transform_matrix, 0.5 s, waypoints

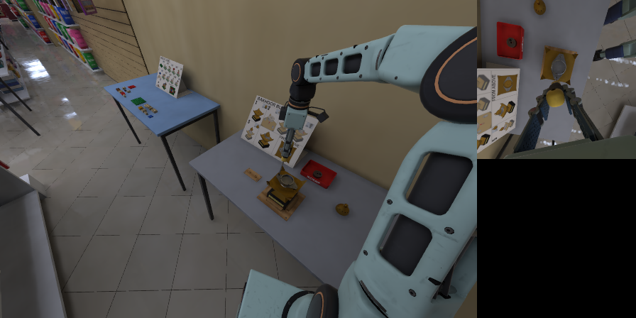R 516 148 311, 0 0 -100, -100 -3 0, 31. Base. Camera -5 162 750, 66 23 -72, 34 -94 0
matrix: 0.035 -0.999 -0.002 0.516 -0.999 -0.035 0.000 0.148 0.000 0.002 -1.000 0.311; gripper: 0.031
base: 0.000 0.000 0.000

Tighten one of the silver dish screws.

matrix: -0.920 -0.392 -0.001 0.516 -0.392 0.920 -0.006 0.150 0.003 -0.005 -1.000 0.307; gripper: 0.021
